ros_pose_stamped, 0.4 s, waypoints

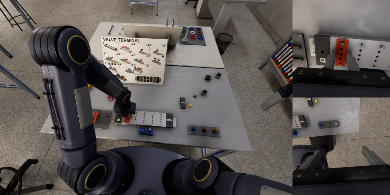R 268 -394 396, 0 0 -100, 0 -100 0, 110. L 358 150 38, -1 0 -100, 1 -100 0, 29. Base. Head 6 57. Camera 41 6 736, 55 5 -84, 10 -100 0
right_pose: {position: {x: 0.2677, y: -0.3944, z: 0.3957}, orientation: {x: -1.000, y: 0.000, z: 0.001, w: 0.000}}
right_gripper: {position: 0.1100}
left_pose: {position: {x: 0.3581, y: 0.1502, z: 0.0381}, orientation: {x: -1.000, y: -0.004, z: 0.003, w: 0.001}}
left_gripper: {position: 0.0291}
base: {forward: 0.0000, left: 0.0000, turn_left: 0.000}
head: {pan: 0.098, tilt: 0.990}

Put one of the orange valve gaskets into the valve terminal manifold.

right_pose: {position: {x: 0.2678, y: -0.3944, z: 0.3956}, orientation: {x: -1.000, y: 0.000, z: 0.000, w: 0.000}}
left_pose: {position: {x: 0.3585, y: 0.1504, z: 0.0376}, orientation: {x: -1.000, y: -0.004, z: 0.000, w: 0.002}}
left_gripper: {position: 0.0441}
base: {forward: 0.0001, left: -0.0001, turn_left: 0.000}
